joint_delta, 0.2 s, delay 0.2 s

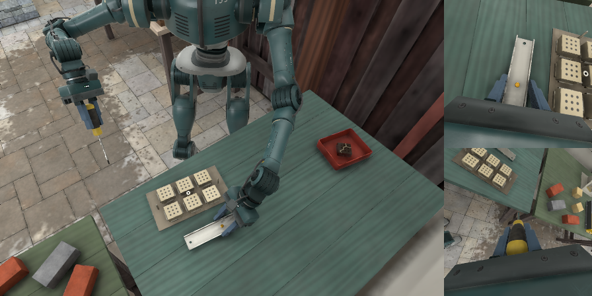R joints 18 68 -9 127 70 -74 145, 448 -293 209, 55 26 -79, 82 -33 46, 27. L joints 52 13 -37 47 -116 62 -51, 658 106 19, 33 -53 -78, -86 -52 -1, 45. Torso joints 424. Base. Camera 964 131 837, -59 -5 -81, -8 100 0

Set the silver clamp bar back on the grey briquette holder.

R500501501501501500501473 L493492516513478509510490
